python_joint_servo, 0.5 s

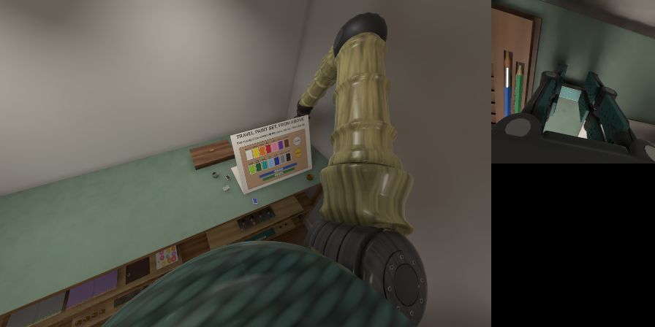R joints 126 42 -19 78 -9 -39 63, 648 -788 32, 0 0 -100, -98 19 1, 29. Torso joints 659. Base. Head -33 48. Camera 117 -46 727, 56 -37 -74, -55 -83 0
arm.servo_j([2.194, 0.741, -0.338, 1.355, -0.166, -0.676, 1.095])
arm.gripper.move(0.029)
torso.move(0.659)
base.move(0.000, 0.000, 0.000)
head.move(-0.584, 0.832)

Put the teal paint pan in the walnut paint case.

arm.servo_j([2.148, 0.656, -0.273, 1.256, -0.133, -0.775, 1.151])
arm.gripper.move(0.022)
